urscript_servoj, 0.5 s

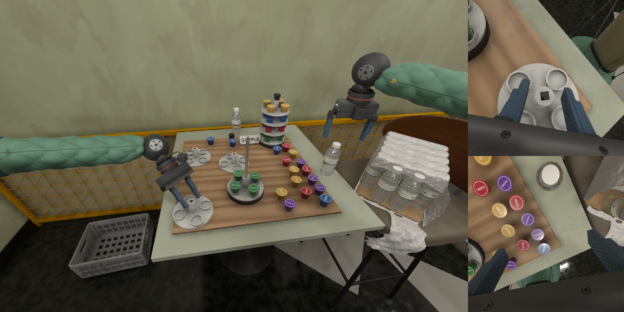R joints 97 54 -86 106 -84 98 -127, 754 -284 242, 0 0 -100, 0 -100 0, 110. L joints 91 67 -104 124 124 -63 -76, 545 215 74, -33 -58 -74, -87 49 0, 45. Torso joints 540. Base. Camera 148 13 565, 80 11 -59, 14 -99 0
servoj([1.6958, 0.9370, -1.5093, 1.8507, -1.4596, 1.7030, -2.2183]) # right
rq_move(0) # right
servoj([1.5875, 1.1776, -1.8155, 2.1685, 2.1641, -1.0999, -1.3313]) # left
rq_move(152) # left
set_torso([0.540])
set_base([0.000, 0.000, 0.0000])

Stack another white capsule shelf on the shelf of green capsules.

servoj([1.5520, 1.1704, -1.8220, 2.1586, 2.1389, -1.0768, -1.3465]) # left
